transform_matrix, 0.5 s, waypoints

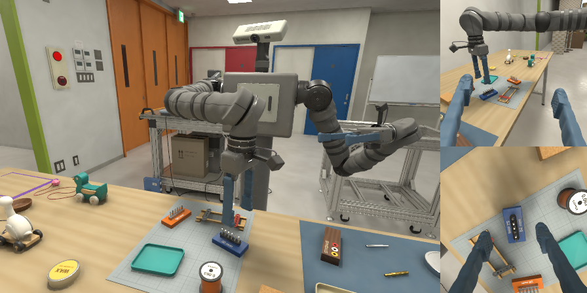R 615 45 113, 1 -1 -100, 94 -33 1, 70. L 323 284 248, 44 -89 -7, -88 -42 -20, 124. Camera 1090 143 430, -91 -28 -30, -30 95 2
right matrix: 0.333 0.943 0.006 0.615 0.943 -0.333 -0.005 0.045 -0.003 0.007 -1.000 0.113; gripper: 0.070
left matrix: -0.153 -0.884 0.442 0.323 -0.151 -0.421 -0.894 0.284 0.977 -0.203 -0.069 0.248; gripper: 0.124

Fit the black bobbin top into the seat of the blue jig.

right matrix: 0.334 0.943 0.003 0.615 0.943 -0.334 -0.006 0.045 -0.005 0.004 -1.000 0.126
